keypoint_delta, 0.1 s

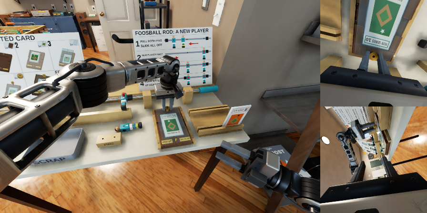R 197 376 207, -82 4 58, 1 100 -7, 50. L 34 415 451, 0 100 0, -98 0 -19, 23. Base. Head 7 42. Camera 458, 0 67 74, 100 0 0

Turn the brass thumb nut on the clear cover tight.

R500500500 L500500500510500509490500491 B500500500
